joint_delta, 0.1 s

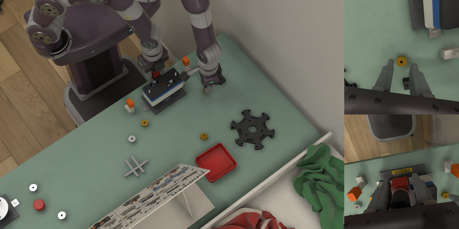R joints -47 21 29 108 -3 21 48, 294 55 99, 2 -1 -100, -2 100 -1, 44. L joints 0 27 37 95 1 20 68, 420 187 48, 0 -1 -100, -93 36 -1, 33. Torso joints 674. Base. Camera 1168 -433 1833, -37 23 -90, 58 81 -3

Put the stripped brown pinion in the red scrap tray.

R501503503500499493499500 B500500500
